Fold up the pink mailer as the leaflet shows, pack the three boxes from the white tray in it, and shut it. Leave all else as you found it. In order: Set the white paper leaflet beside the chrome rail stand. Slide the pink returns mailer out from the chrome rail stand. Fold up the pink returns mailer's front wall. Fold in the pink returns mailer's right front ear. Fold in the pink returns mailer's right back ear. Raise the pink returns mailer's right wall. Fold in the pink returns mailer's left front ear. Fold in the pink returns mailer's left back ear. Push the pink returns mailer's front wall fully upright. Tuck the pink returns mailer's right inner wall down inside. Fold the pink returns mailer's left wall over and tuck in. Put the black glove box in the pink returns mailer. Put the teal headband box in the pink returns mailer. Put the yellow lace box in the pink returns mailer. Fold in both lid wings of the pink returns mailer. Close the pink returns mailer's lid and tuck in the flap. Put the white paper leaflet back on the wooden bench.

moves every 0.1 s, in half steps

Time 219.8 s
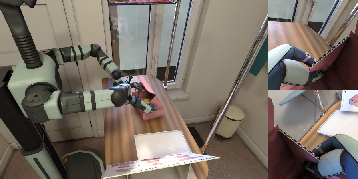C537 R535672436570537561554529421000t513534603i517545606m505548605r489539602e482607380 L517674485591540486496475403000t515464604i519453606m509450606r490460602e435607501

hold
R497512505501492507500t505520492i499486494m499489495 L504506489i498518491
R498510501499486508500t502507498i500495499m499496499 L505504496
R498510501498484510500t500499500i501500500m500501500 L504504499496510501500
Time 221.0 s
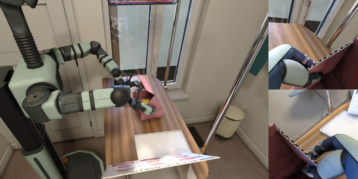C537 R531671433557544569565527429017t512525604i517555604m505555606r489547602e484600372 L518673487590539482491475404000t512466604i515456604m503452605r490460602e433603503

R454488474t501493501i501503500m499502500r501507500
R462482456t500494501i501500502m499502500r500508500 Li502512495
R476474436t501496500i501500502m499504500r500508500
R490468427t501494500i500506501m499509500r500511500
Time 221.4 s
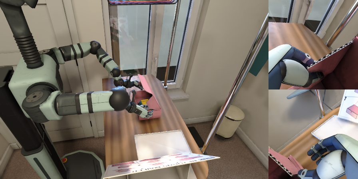C537 R524667422557544569565527429031t512516605i518560605m504560606r489559602e484598364 L518673487590540481491474404000t513466604i518457604m503452605r490460602e433603503

R496460434497496500500t501501500i500501500m500503500r500504500
R500452463483482502500t500499500i500503500m500503500r500503500
R501446492467466505500t500497500i500504500m500504500r500505500
R501438510458456507500t500493500i500509500m500509500r500509500
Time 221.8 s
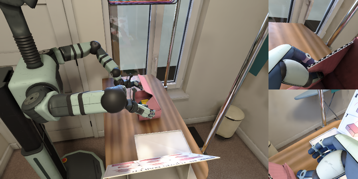C537 R525659415548553570573519435037t513514605i518563605m504565606r489564602e482586351 L518673487590540481491475404000t513467604i518457604m503452605r490460602e433603503

R500430516456454507500t500490500i500511500m500511500r500511500
R500426518457456505500t500489500i500511500m500511500r500511500
R500428521457456505500t500490500i500509500m500509500r500509500
R499434527457456505500t500494500m500504500e478456505
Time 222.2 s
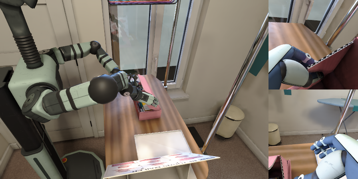C537 R524643420521579558593504462064t513501605i518577606m503579606r489578603e476571346 L518673487590540481491474404000t513467604i518457604m503452605r490460602e433603503

R499440530457456505500
R499452533457456505500
R499464538457454505500 Li498512494m502517490
R499478551464456502500
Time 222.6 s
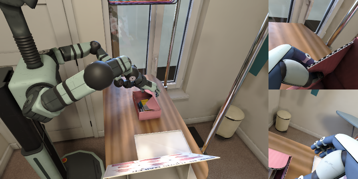C537 R523634426502594534600500494067t513500605i518578606m503579606r489579602e472563353 L518673487590540481491474404000t513467604i517457604m503452605r490460602e433603503

R501486565472456498500
R505490585475456495500 Li501511495
R508492604476456497500
R511496620476458497500
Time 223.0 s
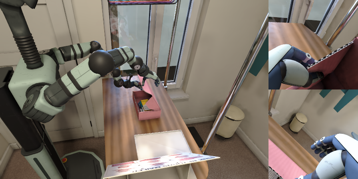C537 R525632445496599515596499527067t513499605i518578606m503579606r489579602e471562371 L518673487590540481491474404000t513467604i520457604m503452605r490460602e433603503

R511496620478460496500
R504498575486474496500 Lt505471485i497512494
R500496524
hold
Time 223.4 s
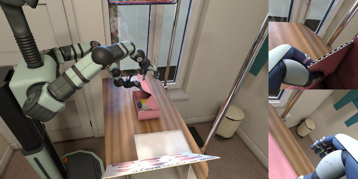C537 R525632459497600506591501541067t513500605i518578606m503579606r489579602e468566388 L518673488590540480491474404000t514467604i516457604m502453605r490460602e433603504

R501498492 Li500510495
hold
R498500501
hold
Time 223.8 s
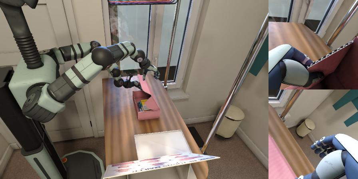C537 R526632458497600506591500541067t513500605i518578606m503579606r489579602e468566388 L518673487589540480491474404000t513467604i515457604m502452605r490460602e433603503

hold
R495510504500506500500 Lt504471485i502510496
R491522511503510500500
R488530510503512500500
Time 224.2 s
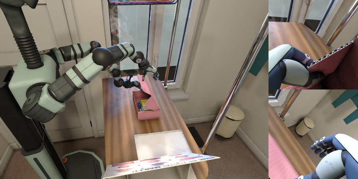C537 R525634460497600507593500537067t513500605i518578606m503579606r489579602e468568390 L518673487589540480491474404000t513467604i516457604m502452605r490460602e433603503

R487534506503512500500
R480540501500508500500 Lt503471485i500511495m502518489
R476542497i500499500r500499500
R479538494t500504500i500496500m500496500r500496500
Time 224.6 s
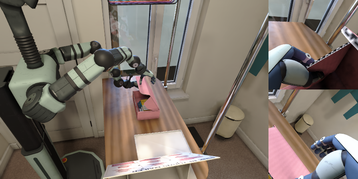C537 R521643461497600508595500532066t513500605i518578606m503579606r489579602e468570391 L517674487589541480491474404000t514467604i519457604m504453605r490460602e433603503

R485532495 Lt502472485m501517490
R488530495i500496500m500496500r500496500
R493530495i500499500m500500499
R503536497t500512500i500494500m500497499
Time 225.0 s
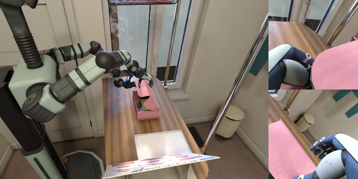C537 R519649460497600508595500532059t513503605i518574606m504575605r489574602e470572391 L518674487589540480491474404000t512467604i519458604m502452605r490460602e433603503

R510542499t501519499i500490500m500494499r500496500
R516542500502500496500t501528497i500485499m500491499
R518534500502500490500t502531494i500484498m500490499r500494500e512532505 Lt505471485m502518489
R513520500t500498500i500504500m500500501r500499500
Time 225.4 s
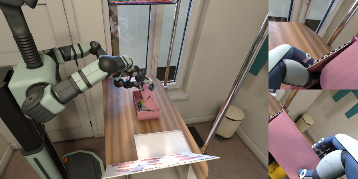C537 R522655461500600509595497532036t513517604i518564605m504567604r489570602e471577392 L518674487589540481491474404000t512467604i519457604m503452605r490460602e433603503

Rt500491500i500508500
Rt500486500i500509500m500505501
R500502497t499491500i500504500
Ri499500500
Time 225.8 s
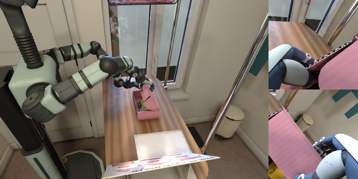C537 R522657461500600509595497532054t513504604i518572605m504570606r489570602e472578392 L518674487589541480491474404000t513467604i519457604m504453605r490460602e433603503

Rt499499500i500499500
Rt499502500
Rt499504500
Rt499505500 Lt502479491i498508497m500512494
Rt498506500 Lt500494498i499502499m500504498
Rt498506500 Lt500501500i500499500m501500500
Rt498507500 Lm501499500r500499500
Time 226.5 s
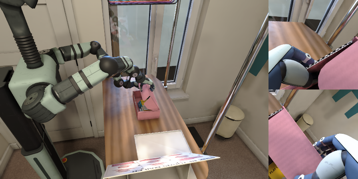C537 R522657461500600509595497532054t513504604i518571605m504570605r489570602e472578392 L518674487589540480491474404001t513468605i518456605m503453605r490460602e433603503

Rt499507500 Li501499500r500498500
Rt499507500 Lt500500499m500498500
R499500498t500506500 Lt500502500i501497500m500496500r500496500
Rt500506500i500499500 Lt500507500i501491500m500493500r500493500
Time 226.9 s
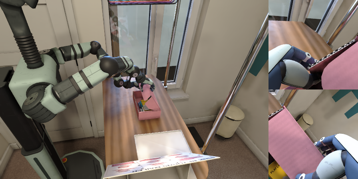C537 R523657461500600509595497532050t512508604i518571605m504570605r489570602e472578392 L518674487589541480490473404004t513469604i519455605m504451605r490458602e433603504

Lt500511500i499487500m500490500r500486500
Lt500510500i499488501m500491500r500483500
Li498492501m500495500
hold
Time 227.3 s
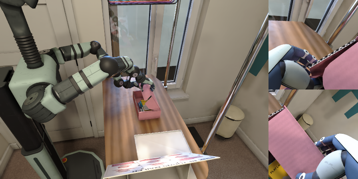C537 R523657461501600509595497532049t512509604i518571605m504571605r489570602e472578392 L518674487589541480490473404026t513480605i519442605m504440605r490441602e433603504

Ri500498501 Lr500498500
Rt501504501
Ri500497501
Rt501503501i500497500
Rt501503500i500501500r500499500
Rt501506499i500499499m500498499r500496500
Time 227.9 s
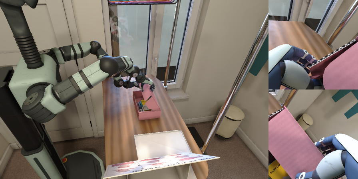C537 R523657461501600509595497532049t512510605i518571606m504571605r489570602e472578392 L518674487589541480490473404028t513481605i518440606m504440605r490439602e433603504

Rt501507499 L499498498
Ri500497500m500498500
Rt501507499m500497500r500498500 L499496498
Ri500496500m500496500r500498500
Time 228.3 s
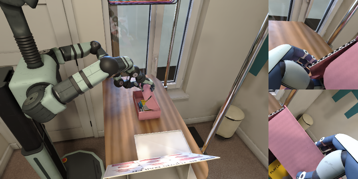C537 R523657461501600509595497532047t512511604i518571606m504570605r489567603e472578392 L518674487589541480490473404028t513481605i518440606m504440605r490439602e433603504

hold
Rt501504500i500498500m500497500
Rt500503500m500498500 L495496497t500501500i500499500m500499500r500499500
Rt500502500i500499500 L480494496
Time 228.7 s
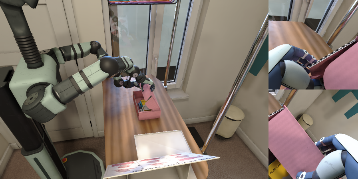C537 R523657461501600509595496532046t512511604i518571605m503569605r489566603e472578392 L518674487589541480490473404028t513481605i518440606m504440605r490439602e433603504

Rt500502500i499500500m500499500 L466494495
Rt500501500 L452494496
L446490502t500502500i500498500m500499500r500499500
L449480523t500505500i500495500m500495500r500496500
